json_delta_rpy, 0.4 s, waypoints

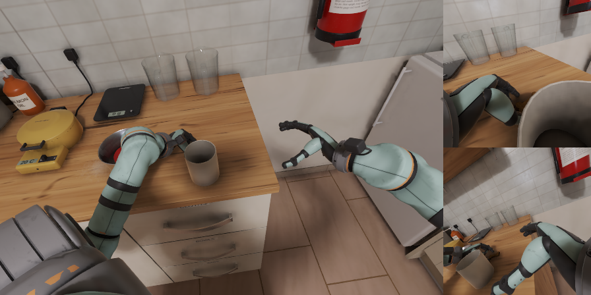R 473 189 126, -48 81 -34, 86 51 0, 81, tips 13 -20 98, 18 99 98, 4 100 99. L 419 430 15, 42 -39 -82, -68 -73 0, 25, tips 13 -14 104, 13 -65 105, 5 -36 62. Camera 129 54 500, 50 47 -72, 61 -78 -8

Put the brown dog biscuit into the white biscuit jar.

{"right": {"position": {"x": 0.0, "y": -0.1, "z": 0.1}, "thumb": {"thumb_x": 0.0, "thumb_y": -0.2, "thumb_z": -0.1}, "index": {"index_x": -0.1, "index_y": 0.1, "index_z": -0.1}, "middle": {"middle_x": 0.1, "middle_y": -0.2, "middle_z": 0.5}}, "left": {"position": {"x": -0.5, "y": 0.1, "z": -2.7}, "thumb": {"thumb_x": 0.1, "thumb_y": 0.2, "thumb_z": 0.2}, "index": {"index_x": 0.0, "index_y": 0.0, "index_z": -0.1}, "middle": {"middle_x": 0.0, "middle_y": -0.1, "middle_z": 0.0}}}
